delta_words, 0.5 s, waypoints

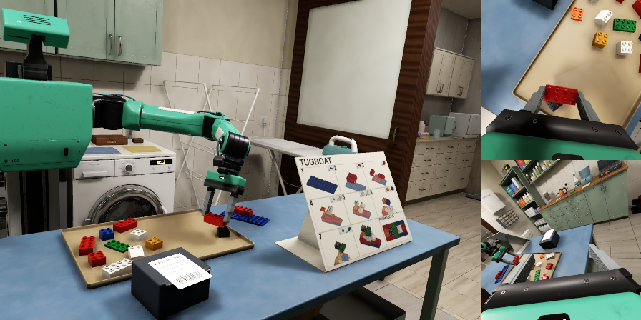R -545 204 677, 89 27 -37, -44 33 -83, 110. L -39 357 950, -18 93 -31, -86 1 52, 63. Base. Camera 431, 2 20 98, 100 -8 0

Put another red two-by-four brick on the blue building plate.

R right 1 away 1 tipaway 0 L right 58 up 1 away 151 ccw 5 close 10 B500500500
